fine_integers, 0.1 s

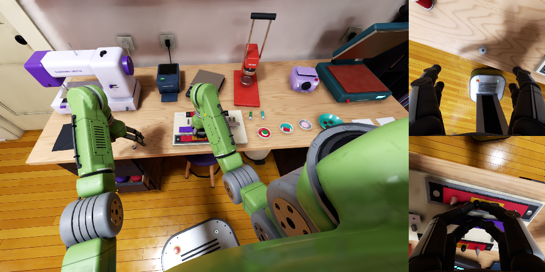R 514 -185 40, 10 -1 -99, 8 100 0, 7, tips 18 -11 146, 18 11 146, -18 5 143, -18 -5 144. L 534 147 95, 0 0 -100, 0 -100 0, 126, tips 18 74 147, 18 -74 147, -18 -74 147, -18 74 147. Camera 98 -26 687, 51 -21 -84, -37 -93 0
51437,-18532,4006,1148,30353,-19,660,1824,-1140,14570,1842,1120,14570,-1842,483,14342,-1842,-541,14367,53444,14654,9489,-31412,-2,28,12610,1842,7400,14657,1842,-7407,14654,-1842,-7407,14654,-1842,7408,14653

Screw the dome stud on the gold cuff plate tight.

51443,-18727,3738,2340,30295,-82,0,1828,746,13637,1642,-1681,13070,-1842,-1528,13218,-1842,1537,13191,53466,14643,9468,-31404,0,37,12610,1842,7401,14657,1842,-7407,14654,-1842,-7407,14654,-1842,7408,14653
